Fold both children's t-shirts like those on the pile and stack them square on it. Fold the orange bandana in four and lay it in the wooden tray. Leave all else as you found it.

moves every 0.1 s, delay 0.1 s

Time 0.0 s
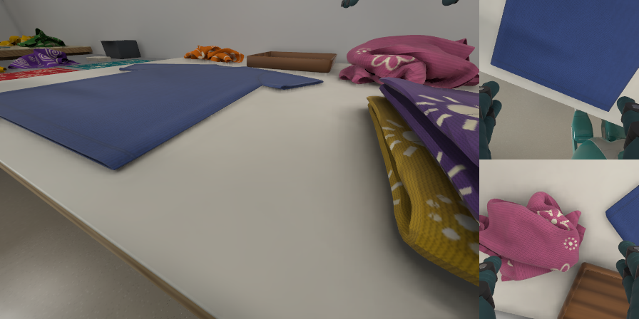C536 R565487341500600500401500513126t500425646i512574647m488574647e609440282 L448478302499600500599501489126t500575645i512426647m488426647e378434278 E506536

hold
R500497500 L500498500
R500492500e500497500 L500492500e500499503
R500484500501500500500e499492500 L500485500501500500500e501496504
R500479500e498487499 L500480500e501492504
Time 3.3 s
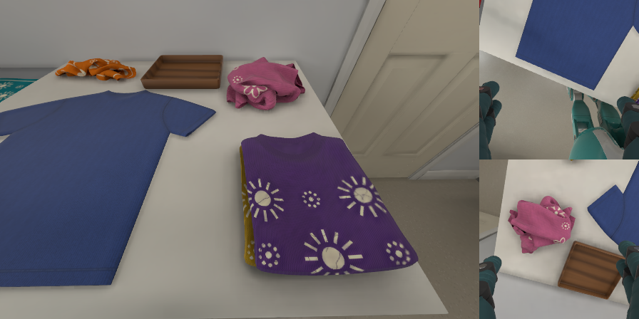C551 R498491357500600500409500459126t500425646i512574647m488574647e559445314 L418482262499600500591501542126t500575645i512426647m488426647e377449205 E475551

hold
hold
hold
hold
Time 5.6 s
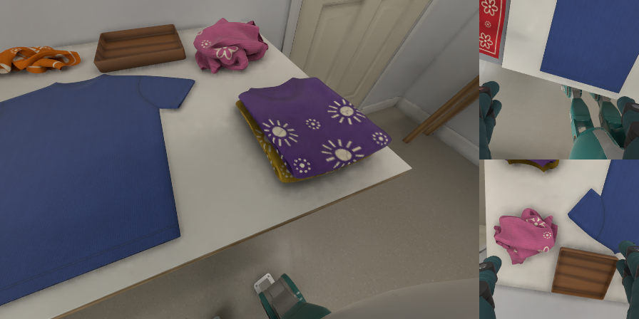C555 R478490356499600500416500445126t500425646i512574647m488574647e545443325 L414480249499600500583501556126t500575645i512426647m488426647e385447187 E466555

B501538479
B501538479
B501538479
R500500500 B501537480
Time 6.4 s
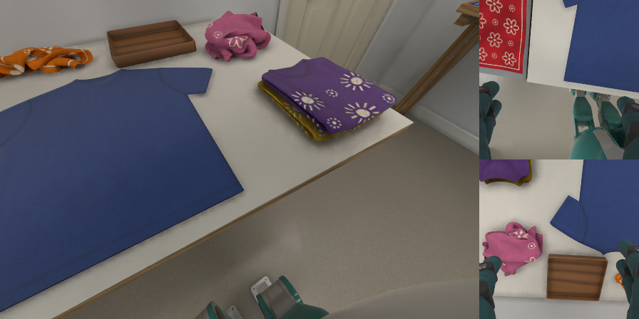C555 R478489356499600500416500445126t500425646i512574647m488574647e545443325 L414480249499600500583501556126t500575645i512426647m488426647e385447187 E466555

B501530483
B500527485
B500524487
B500522488
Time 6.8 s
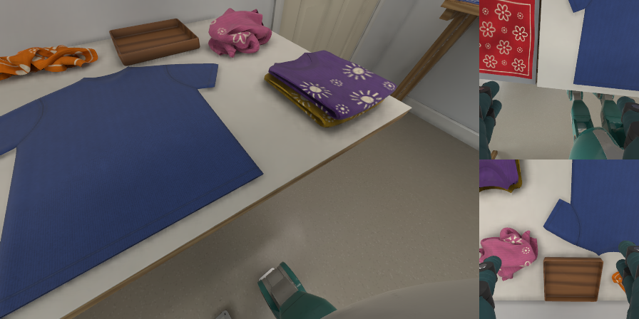C555 R478489356500600500416500445126t500425646i512574647m488574647e545443325 L414480249499600500583501556126t500575645i512426647m488426647e384447187 E466555

B501519489
B501516491
B500512493
B500509495
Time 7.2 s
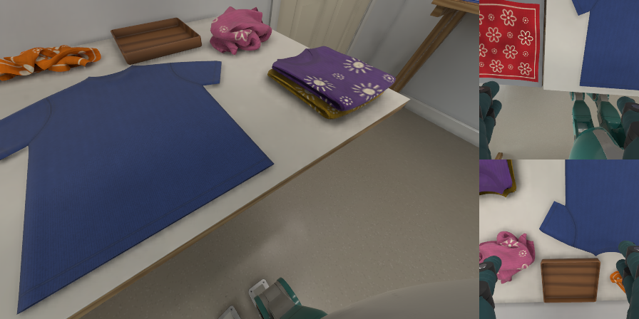C555 R478489356500600500416500445126t500425646i512574647m488574647e545443324 L414480249499600500583501556126t500575645i512426647m488426647e383447187 E466555

B500505497
hold
hold
hold
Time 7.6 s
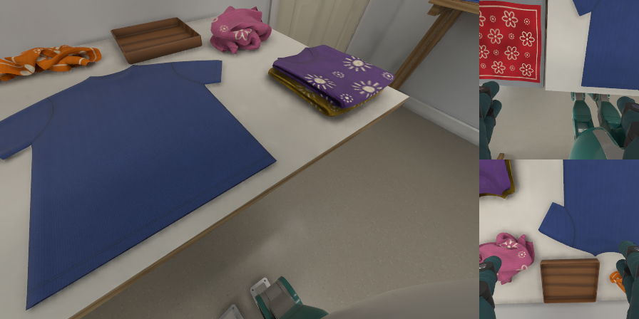C555 R478489356500600500416500445126t500425646i512574647m488574647e544443324 L414480249499600500583501556126t500575645i512426647m488426647e383447187 E466555

hold
hold
E502499
E519493
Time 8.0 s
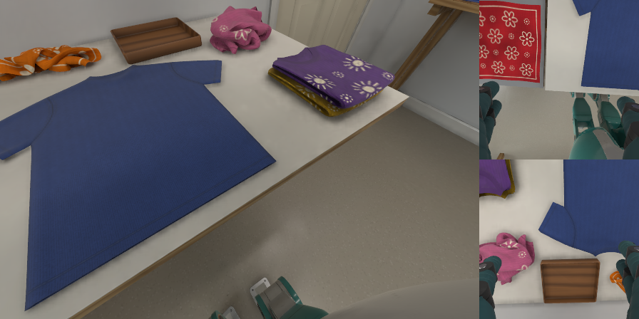C555 R478489356500600500416500445126t500425646i512574647m488574647e544443324 L414480249499600500583501556126t500575645i512426647m488426647e383447187 E466555

E548482
E580469
E602461
E605460
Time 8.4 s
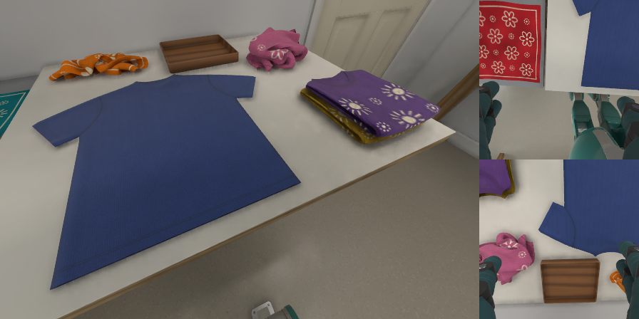C550 R506491357500600500406500465126t500425646i512574647m488574647e564445310 L421482267499600500593501536126t500575645i512426647m488426647e376449213 E479550

E588467
E555479
hold
hold
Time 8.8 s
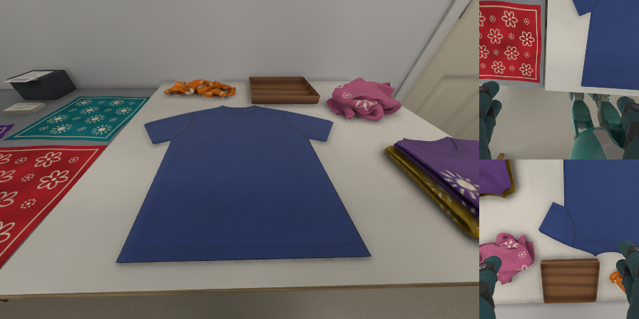C543 R550494345500600500400500500126t500425646i512574647m488574647e588448282 L439485291499600501600501502126t500575645i512426647m488426647e378452255 E499542

hold
hold
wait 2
R498501498500496500500t500501500 L500502504t500499500i500501500m500501500
R496503496500492500500t500504502i500497501m500497501 L500503508500499500500e501497501
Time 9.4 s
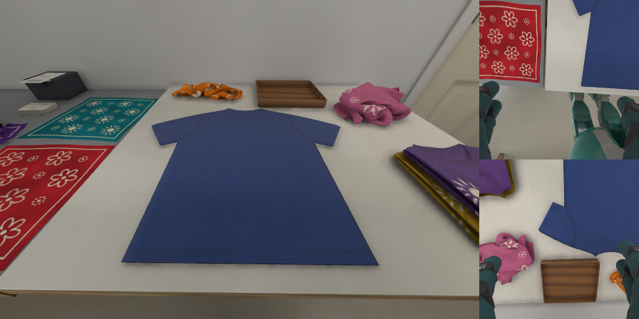C542 R552494344500600500400500501126t500425646i512574647m488574647e589448280 L440485292499600501600501500126t500575645i512426647m488426647e379452258 E500542

R495504496500491500500t500502500i500498500m500498500 L500504509t500495502i500504502m500504502e502495501
R495504496500491500500t500505502i500496502m500496502 L500504509t500498500i500502500m500502500e502496501
R494504495500490500500t500501499i500499499m500499499 L500504510500499500500t500495502i500504501m500504501e502496501
R494505495500490500500t500505501i500496501m500496501 L500504510t500499499i500501499m500501499e502497502
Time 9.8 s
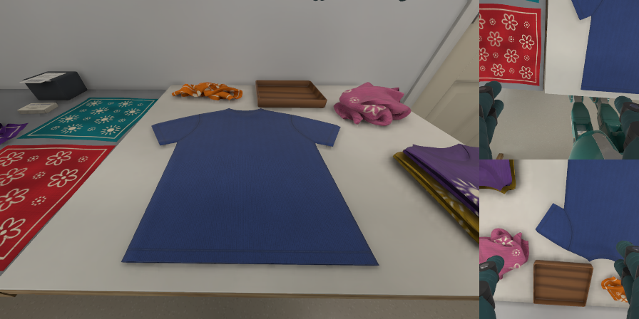C542 R550496342500600501401500489126t500428647i512571647m488571647e590448280 L440486295499600501600501501126t500572646i512429648m488429648e379451258 E500542

R494504495500490500500t500500499i500500499m500500499 L500505510t500496501i500502501m500502501e502497502
R494504495500490500500t500505501i500497501m500497501 L500505510501499500500t500490502i500507502m500507502e502498502
R493504494500489500500t500513502i500490502m500490502 L500505510t500499500i500501500m500501500e502500503
R493505493500489500500t500500499i500501500m500501500 L500506510500499500500t500494501i500505501m500505501
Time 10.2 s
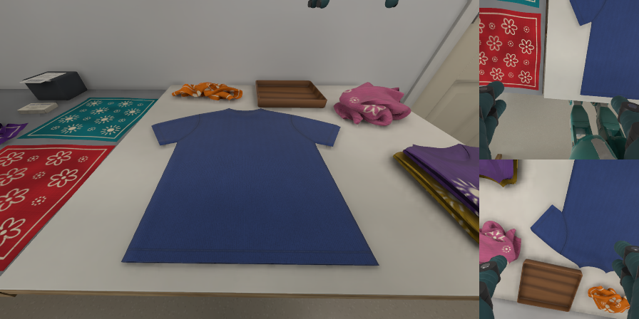C542 R548498340500600501404500473121t500431647i512569647m488569647e591449279 L440488300499600500600501502118t500567647i512432648m488432648e380450259 E500542

R492506493499489500500t500505501i500496501m500496501 L500506511t500504499i500497499m500497499
R492504494500488500500t500495498i500503498m500503498 L500505511500499500500t500494501i500504501m500504501
R491506493500487500500t500501500i500499500m500499500 L500506511t500503498i500498498m500498498
R491506492500487500500t500511501i500492501m500492501 L500507512500499500500t500497500i500501500m500501500
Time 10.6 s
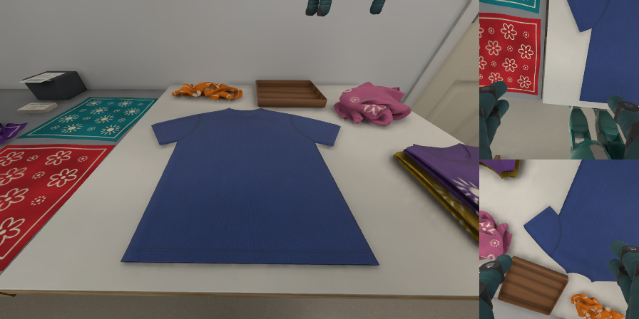C542 R544500337500600501411500454112t500436647i512565648m488565648e591451280 L440491305499600500600501504112t500564648i512435649m488435649e383451262 E500542

R490506491500486500500t500499499i500499499m500499499 L500508512t500488501i500509501m500509501
R489507491499486500500t500499498 L500508512501499500500t500500499i500502499m500502499
R488507491499486500500i500501498m500501498 L501508512501498500500t500503498
R487507490500485501500t500503500i500499500m500499500 L501508513t500501499i500498499m500498499
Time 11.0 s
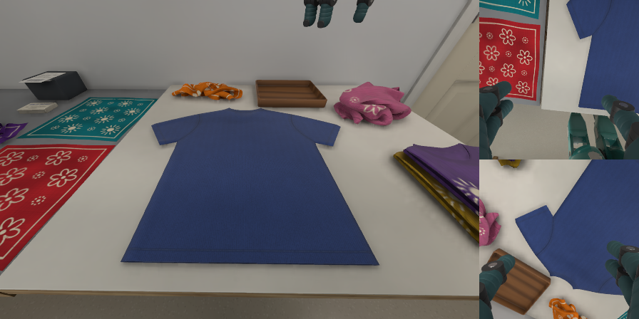C542 R540503333500600500421500439107t500439647i512562648m488562648e591452280 L440494310499600500600501505100t500557648i512440649m488440649e384453264 E500542

R487507489500484501500t500501499i500499499m500499499 L501509513500499500500t500502499i500500499m500500499
R487508489500484500500t500505500i500498500m500498500 L500510513500499500500t500494501i500505501m500505501
R486509489500484500500t500513501i500490501m500490501 L500510513500498500500t500500499i500501499m500501499
R486509488500483500500t500502500i500496500m500496500 L501510513t500495500i500502500m500502500
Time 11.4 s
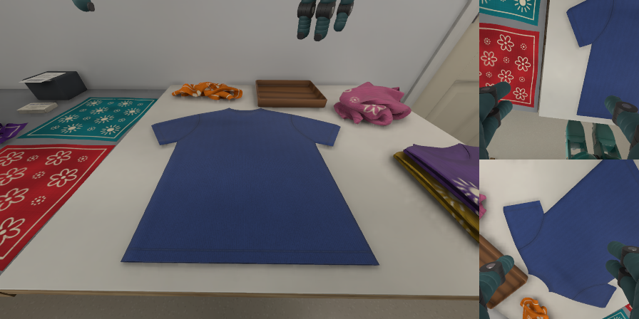C542 R533506328500600500441500420103t500441646i512561647m488561647e590454281 L441498316500600500600500507103t500560647i512440647m488440647e387456267 E500542

R485509487500482500500i500500499m500500499 L501511513500499500500t500486500i500509501m500509501
R483509486500482500500t500501500i500497500m500497500 L501511513500499500500t500499500i500501500m500501500
R481509485500482500500t500498499i500499499m500499499 L501512513501498500500t500496500i500506500m500506500
R480509484500482500500t500503500i500496500m500496500 L501512513t500505499i500500499m500500499
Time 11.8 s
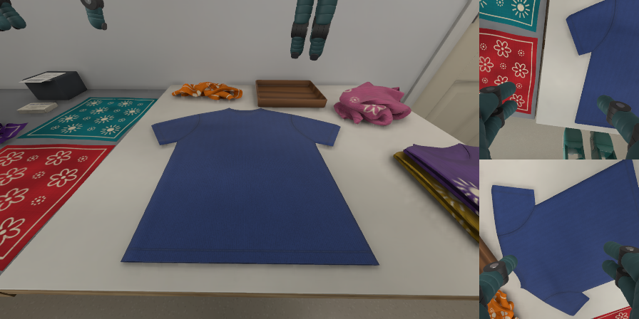C542 R526510322500600500465500406094t500445646i512556647m488556647e588456282 L442503322500600500600500510092t500553647i512444648m488444648e390458270 E500542

R479510483499482500500t500513500i500488500m500488500 L501512512500499500500t500499500i500502500m500502500
R478510483499482500500t500501500i500499500m500499500 L501512512500498500500t500488499i500509500m500509500
R478510483500481500500t500508500i500493500m500493500 L501513512t500499500i500501500m500501500
R477510482500481500500t500496500i500501500m500501500 L501513512500499500500t500492500i500507500m500507500
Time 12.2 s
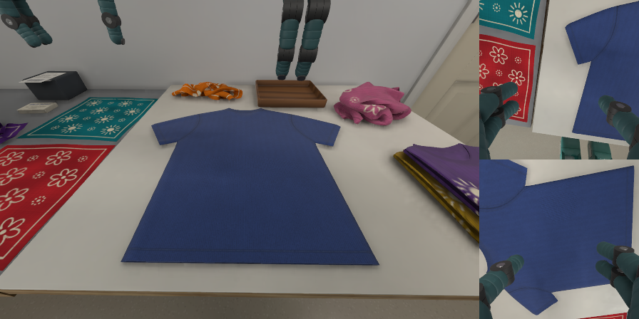C542 R517514316500600500489500401080t500452646i512549647m488549647e584458283 L442508327500600500599500512087t500552646i512447647m488447647e392460272 E500542

R476510481500481500500t500499500i500497500m500497500 L501513511500498500500t500504499i500499499m500499499
R477510481500481500500t500507500i500491500m500491500 L501513510t500497500i500505500m500505500
R477511481500482501500t500501500i500499500m500499500 L502513510501499500500t500502499i500500499m500500499
R477511482500482501500t500509500i500494500m500494500 L501513510501498500500t500495500i500505500m500505500
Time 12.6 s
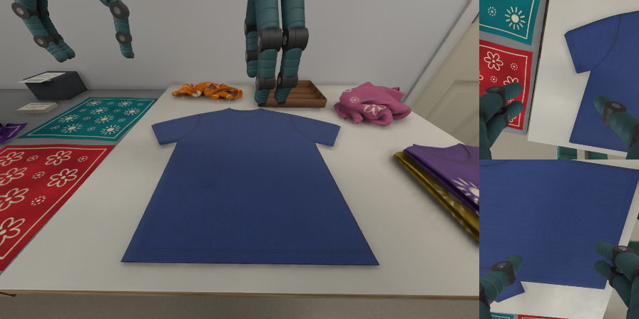C542 R507519308500600500518500402078t500451646i512546647m488546647e578461285 L443514332500600500599500514080t500549646i512451647m488451647e396463274 E500542

R479511482500482500500t500499500i500502500m500502500 L501513509500498500500t500499500i500501500m500501500
R479511483500482500500t500500499i500499499m500499499 L501513508500498500500t500494500i500505500m500505500
R480511484500482500500t500499499i500498499m500498499 L501513508500498500500t500500499i500502500m500502500
R481510484500483500500t500502500i500498500m500498500 L502513508500497500500t500497500i500504500m500504500
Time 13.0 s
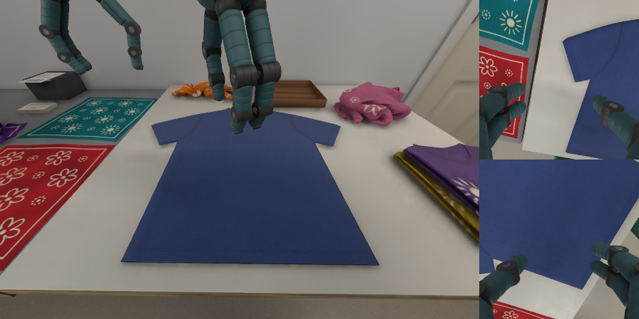C542 R497524300500600500545500411072t500455646i512544647m488544647e570464287 L443520336500600500599500517074t500546646i512455647m488454647e398466276 E500542

R483510485500484500500t500505500i500496500m500496500 L502513508501497500500t500487499i500512499m500512499
R484511486500484500500t500503500i500499500m500499500 L502513507501498500500t500496500i500503500m500503500
R485511486500484500500t500504499i500496500m500496500 L501513506500498500500t500487498i500510499m500510499
R486511486500485501500t500500499i500499500m500499500 L501513506500498500500t500501500i500500501m500500501
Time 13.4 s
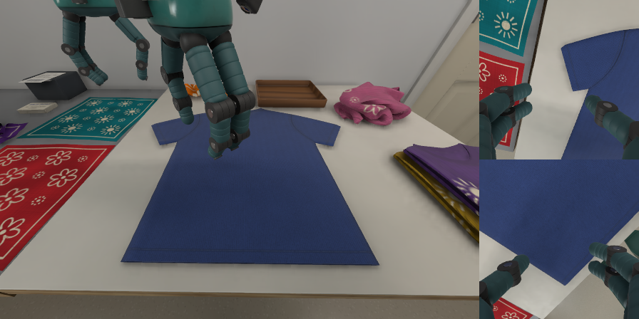C542 R489528294500600500566500425066t500458646i512541646m488541646e563466287 L444525340501600500598499521057t500537645i512463646m488463646e401469278 E500542

R486511487500485501500t500504500i500497500m500497500 L502513506500498501500
R487511488500486500500t500501500i500499500m500499500 L502513506500498501500t500503501i500500501m500500501
R488510489500486500500t500504500i500497500m500497500 L502512505501498500500i500501500m500501500
R488510489500487500500t500501500i500499500m500499500 L501512505501498500500t500498500i500503499m500503499
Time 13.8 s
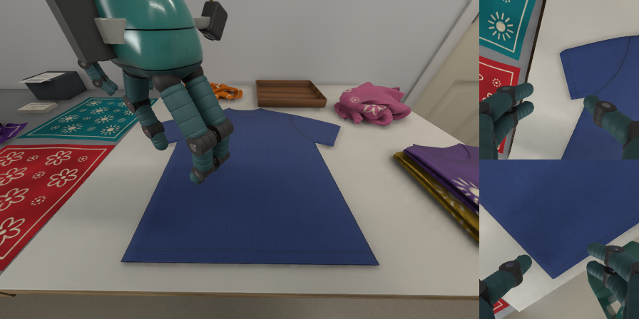C542 R483533288500600500582500442061t500461645i512539646m488539646e557469287 L445531342500600500597500524056t500537645i512463647m488463647e405472279 E500542

R489510490500488500500t500504500i500497500m500497500 L502511505500498500500t500495500i500504499m500504499
R490510490500488500500t500501500i500499500m500499500 L502511504500498500500t500497500
R491509491500488500500t500504500i500497500m500497500 L502511504t500495499i500504499m500504499
R490509491500488500500t500501500i500499500m500499500 L502511503500498500500t500489498i500509499m500509499
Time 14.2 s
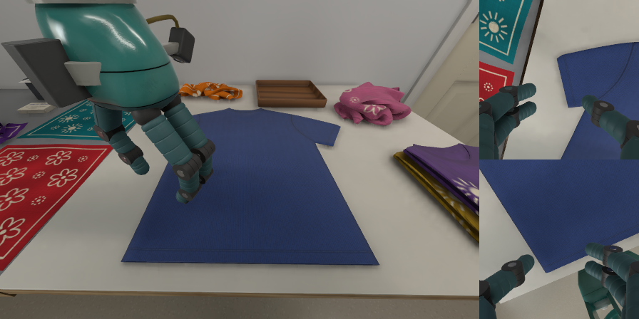C542 R478538283500600500591500459056t500464645i512537646m488537646e552472287 L446536344500600500596500527049t500533645i512467646m488467646e407474280 E500542

R491509491500489500500t500504500i500497500m500497500 L502511503t500497500i500502500m500502500
R492509491500490500500t500501500i500499500m500499500 L501510503500498500500t500493499i500506500m500506500
R492509492500490501500t500499500i500499500m500499500 L501509503t500503501i500499501m500499501
R492508492499490501500t500500501 L502509503501499500500t500502501
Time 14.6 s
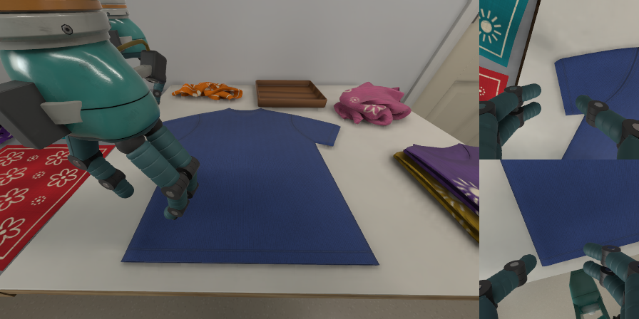C542 R474542279500600500597500475052t500466645i512535647m488535647e547474286 L447541346500600500595500530038t500527645i512472646m488472646e410477281 E500542

R493508493500490500500t500499500i500499500m500499500 L502509503501499500500i500499501m500499501
R493508493500491500500i500499500m500499500 L501509502500498500500t500501500
R493508493500491500500t500504499i500497500m500497500 L501509502t500496499i500504499m500504499
R494508493500491500500t500501500i500498500m500498500 L502509502500499500500t500499500i500501500m500501500
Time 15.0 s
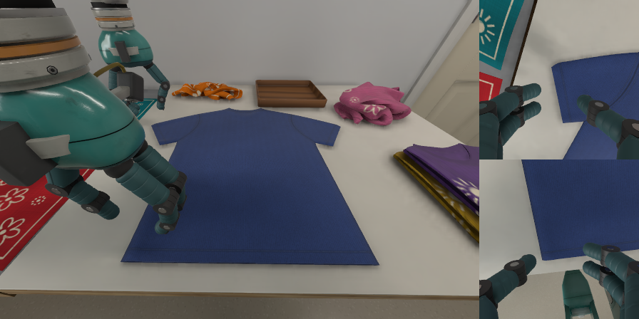C542 R470546276500600500600500492052t500465645i512534647m488534647e543476285 L448546347500600500595500532040t500529645i512472647m488472647e412479282 E500542

R496505496t500504500i500497500m500497500 Lt500495499i500504499m500504499
Rt500499500i500499500m500499500 L500502500t500500501i500500501m500500501
Rt500499500
Ri500501500m500501500 Lt500502501i500499500m500499500
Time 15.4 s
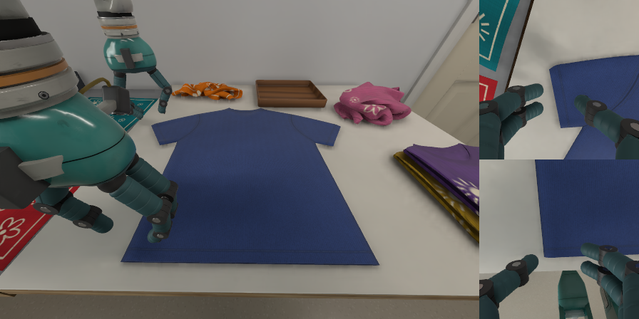C542 R469548274500600500600500498047t500468645i512532647m488532647e541477284 L448548348500600500595500533034t500526645i512475647m488475647e413480282 E500542

L500500500
hold
R500501500t500501500i500499500m500499500 L501500501500499500500
R501503500 L503500503500498500500
R502505500t500502500i500498500m500498500 L505501504500496500500
R502506500t500509499i500493499m500493499 L506502504500495500500
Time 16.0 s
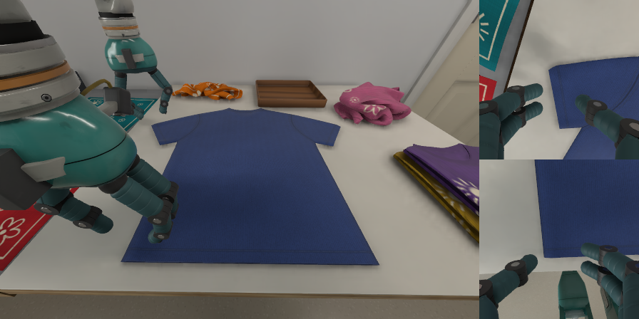C542 R469549274500600500600500498048t500467645i512532647m488532647e542478284 L449548348500600500594500535036t500527646i512474646m488474646e415480282 E500542

R502507500t500501500i500498500m500498500 L505504505500495500500
R502508500t500509498i500492499m500492499 L505506505500494500500
R501509500500499500500t500500501i500498500m500498500 L505508504501494500500
R501509500t500505499i500496499m500496499 L504509503501494501500
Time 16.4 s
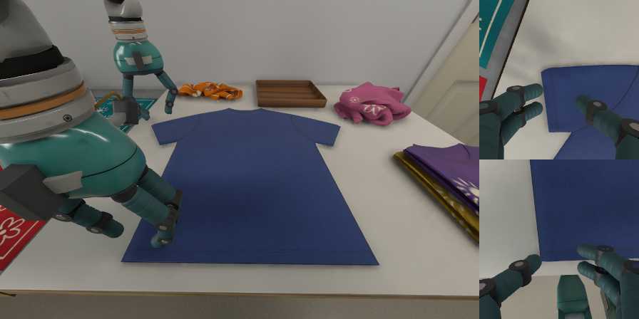C542 R470551274500600500600500498039t500472645i512528646m488528646e542479284 L451550350500600499591500542036t500527646i512474646m488474646e419481283 E500542

R500509500t500498501i500501500m500501500 L502510502500494501500
R500508500i500501501m500501501 L501510501500495500500
R500507500 L500510500
R500506499 L499510500500499500500
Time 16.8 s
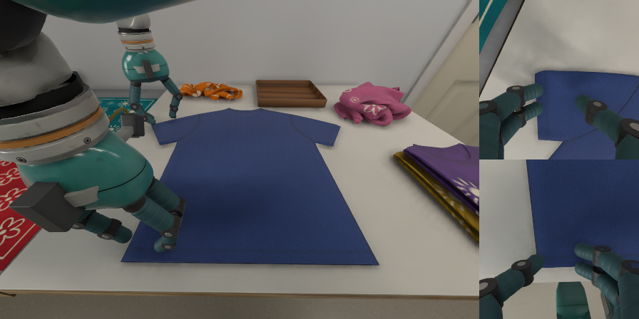C542 R470556274500600500600500499036t500473645i512526646m488526646e542482284 L452554351500600500587500550036t500527646i512474646m488474646e422483284 E500542

R500504499 L500509500
hold
hold
hold
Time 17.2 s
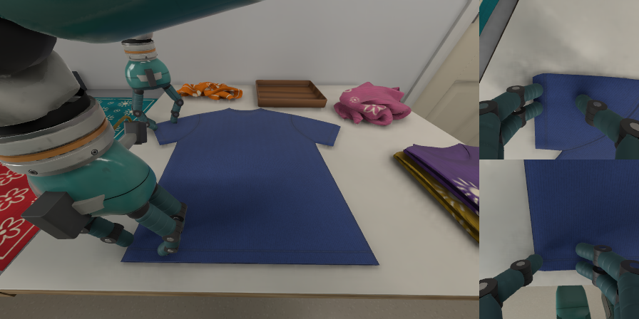C542 R470557274500600500600500499037t500473645i512526647m488527647e542482283 L452557351500600500586500550036t500527646i512474646m488474646e423485284 E500542

R500501500 L500501500
R500502500 L500502500
R500502500
hold
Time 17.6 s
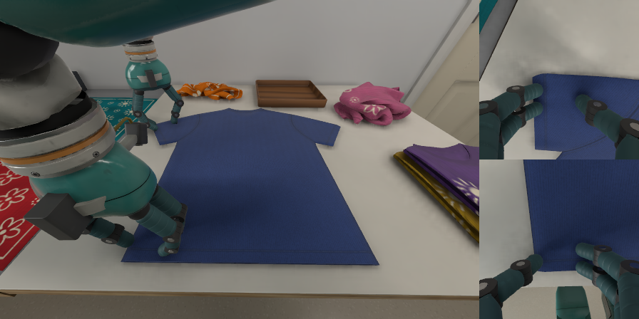C542 R470558274500600500600500499037t500473645i512526647m488526647e542482283 L452558351500600500586500550036t500527646i512474646m488474646e423485284 E500542

hold
R500501500 L500501500
R500502500 L500503500
Lt500501500
Li500499500m500499500
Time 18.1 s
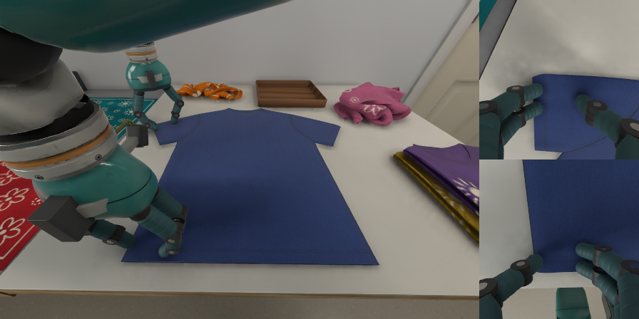C542 R470558274500600500600500499037t500473645i512526647m488526647e542483283 L452558351500600500586500550036t500527645i512474646m488474646e423485284 E500542

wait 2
R500501501 L500503500
R500502501 L500504500t500502500m500499501
R500502500
Li500500501
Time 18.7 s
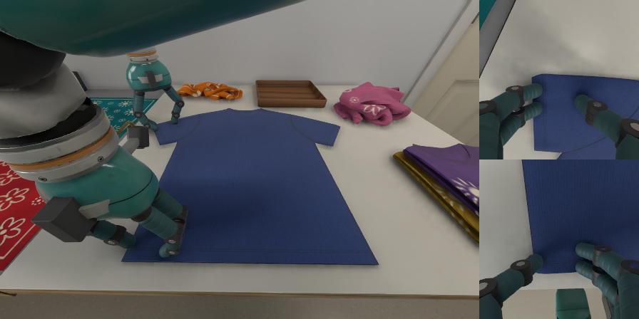C542 R470559274500600500600500499037t500473645i512526647m488526647e542483283 L452558351500600500586500550037t500527645i512473646m488473646e423485284 E500542

hold
Lt500502501
Ri500499500m500499500
Rt500504499i500496499m500497499 L500503500t500495499i500505499m500504499
R501501501t500508498i500493498m500493498 L501502501t500489497i500510497m500509498
Rt500515496i500488497m500488497 Lt500481494i500516496m500515496
R501501501t500521492i500483495m500483495 L501501501t500477491i500519494m500519494
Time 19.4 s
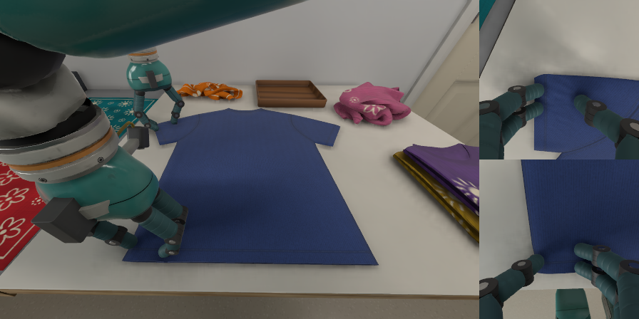C542 R470559274500600500600500499031t500476644i512524646m488524646e542483283 L453558351500600500587500550030t500523644i512477646m488476646e424485284 E500542

R501500500t500519492i500484495m500484495 Lm500515496
R502500500t500511496i500489497m500489497 L501500501t500494499i500507499m500507499
R502500500t500501502i500497501m500497501 L501500501t500502503i500501501m500501502
Rt500496504i500501502m500500502 L502500501t500503504i500500502m500499502
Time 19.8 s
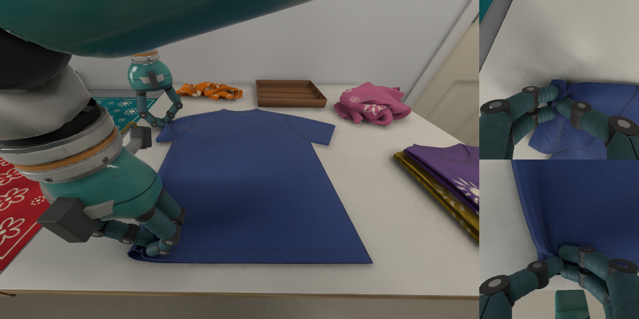C542 R471559274500600500600500499000t500496638i512506641m488508642e543483284 L453559352500600500586500550000t500506639i512492643m488492642e425485284 E500542

R501500499t500494504i500504502m500503502 Lt500505503i500498502m500497502
R502500500t500491505i500507503m500506503 L501501500t500507503i500495502m500495502
Rt500490504i500509503m500508503 L501501501t500509504i500493503m500493503
R501501500t500494503i500505503m500505502 Lt500505503i500495502m500496502
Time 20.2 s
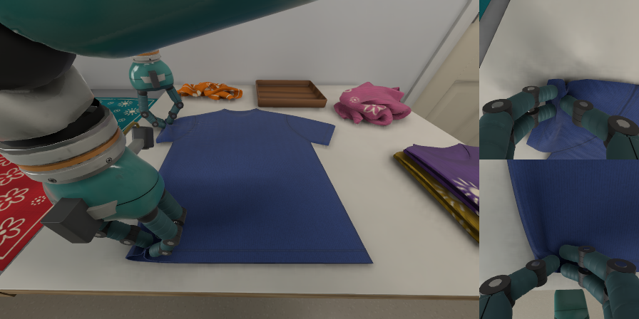C542 R471559274500600500600500499002t500491642i512510644m488510644e543483284 L454558352500600500586500550004t500511642i512490645m488489644e425485284 E500542

R502501499t500496502 L501501500
R502501500t500501500i500499500m500499500 L501501500t500497499i500503499m500502499
Rt500509497i500494498m500494498 L502501501t500491497i500508498m500507498
R502501500t500517492i500488495m500488495 Lt500485493i500513495m500512495
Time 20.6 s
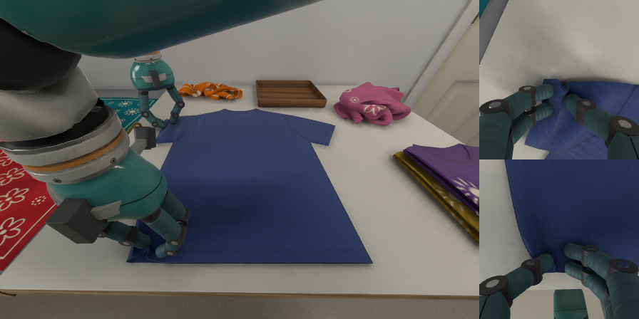C542 R472559274500600500600500499011t500485645i512513646m488513646e544483284 L454558352500600500586500550010t500513644i512487646m488487646e427485284 E500542

Rt500524487i500482492m500482492 L501501501t500479489i500517493m500517493
R501500500i500484493m500484493 Lt500482490i500516493m500516493
R501500500t500513493 L501500501
R502500500m500490496 L502500501t500483491i500516493m500514494
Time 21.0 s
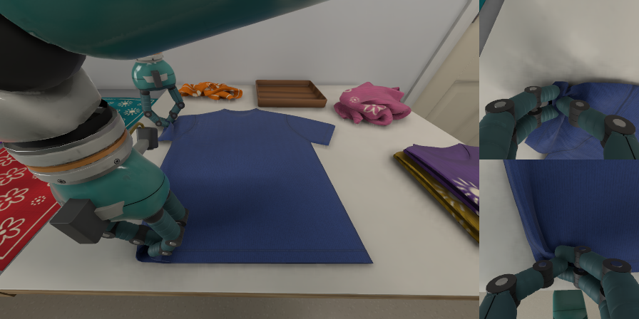C542 R473559274500600500600500499000t500500638i512504642m488502641e544483284 L455558352500600500586500550000t500506641i512493644m488493643e427485284 E500542

R502500500t500512494i500489495m500490496 Lt500482490i500517492m500515493
Ri500488494m500489495
Rt500513493 L501501500t500481489m500516493
Ri500487494m500488494
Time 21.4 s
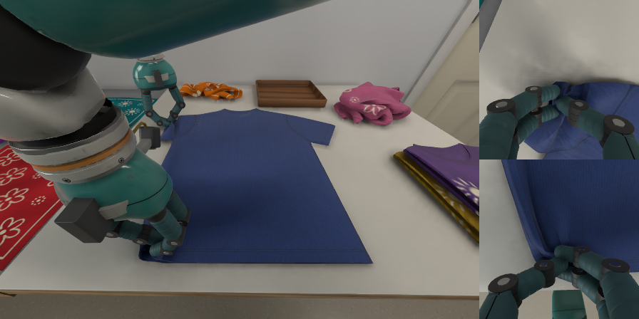C542 R473559274500600500600500499000t500501639i512503643m488501642e545483284 L455558353500600500586500550000t500505642i512493645m488494644e428485285 E500542

Rt500513492 Lm500516492
Rt500514492i500486494 Li500518491
hold
Ri500486493m500487494
R501499500t500515491i500485493 L500499501
R501497500i500485492m500486493 L500497501
R500495500t500516490 L500494500
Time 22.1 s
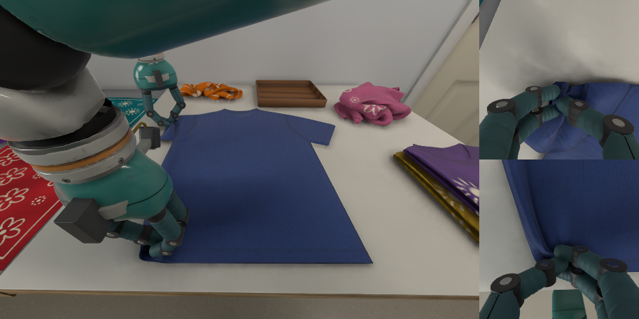C542 R473559274500600500600500499000t500501640i512503644m488501643e545483284 L455558353500600500586500550000t500506642i512493645m488494644e429485285 E500542

R500494500i500485492 L499492500t500480488
R500494500 L500492500
R500494501i500485492m500486493 L500493500
R500496501 L500496500
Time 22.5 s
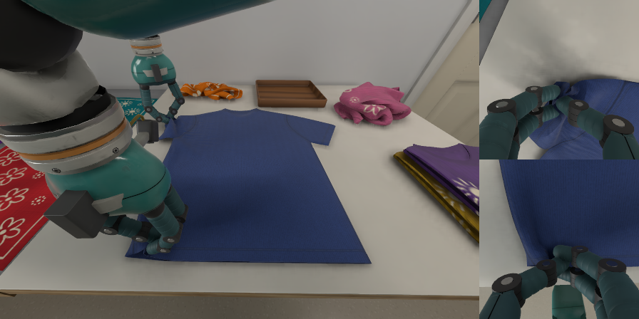C542 R474556274500600500600500499000t500502640i512502644m488500643e546481284 L455555353500600500587500550000t500505642i512493645m488494644e427483285 E500542

Ri500485492 L500498500
Rm500486492
Rt500516490i500485492 L500500500
hold
Rt500511494i500489495m500490495
Rt500505497i500493498m500495498
Rt500499500i500498500m500499500
Rt500496501i500501500m500502501 L500500500
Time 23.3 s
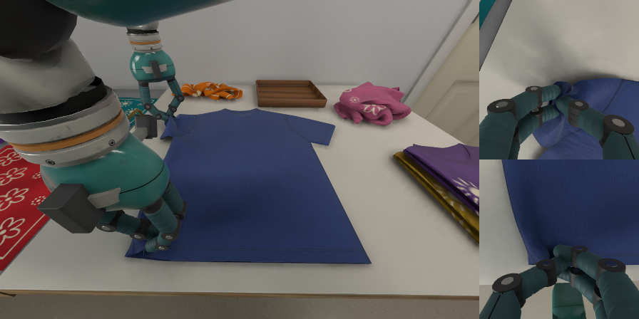C542 R473555274500600500600500499000t500502641i512502645m488500644e546481284 L455554353500600500586500550000t500505642i512493645m488494644e427483285 E500542

R499500500t500494502i500503501m500505502
R498499500t500491502i500505501m500507502
R496499501500500499500t500480503i500515502m500518503
R496499501t500485504i500508502m500511503
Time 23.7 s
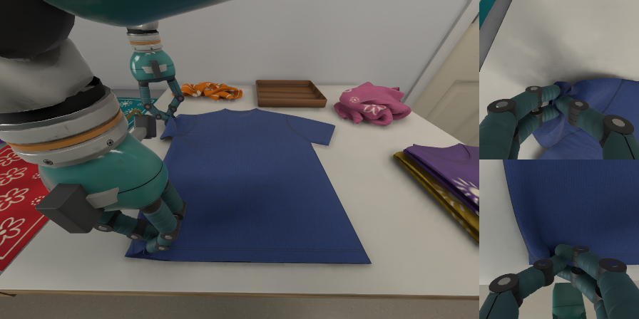C542 R473555274500600500600500499000t500499641i512504645m488502645e545481284 L455554353500600500586500550000t500505642i512493645m488494644e427483285 E500542

R496499501500500499500t500485502i500513501m500515501
R497499501t500485501i500516500m500516500
Rt500483501i500518500m500518500
Rm500513500
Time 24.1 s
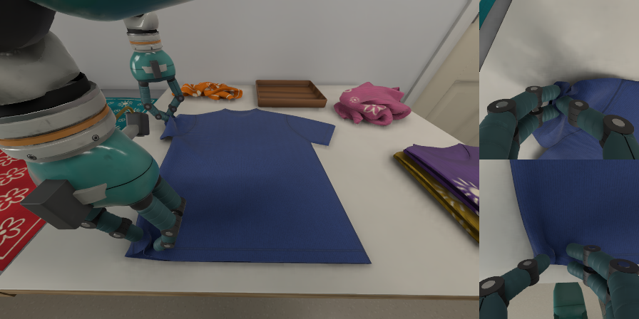C542 R471555275501600500600499499023t500479645i512519647m488519647e543480284 L455554353500600500586500550000t500505642i512493645m488494644e427483285 E500542

Rt500494500
Rm500502499
hold
Rt500501500i500500499
hold
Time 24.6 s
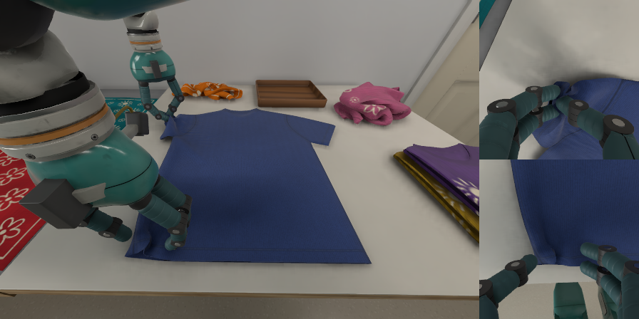C542 R471555275501600500600499499047t500468645i512532647m488532647e543480284 L455554353500600500586500550000t500505642i512493645m488494644e427483285 E500542

hold
R501502500500501499500
R501504501500501498500
R501505501500500498500
R502506501500499498500
R502507501
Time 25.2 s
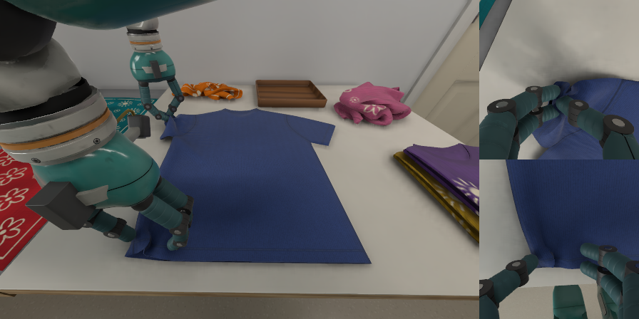C542 R472556275503600500600497498047t500468645i512532646m488532647e542481284 L455554353500600500586500550000t500505642i512493645m488494644e427483285 E500542

R501507501500500499500
R500506500
R499504500
R500504500
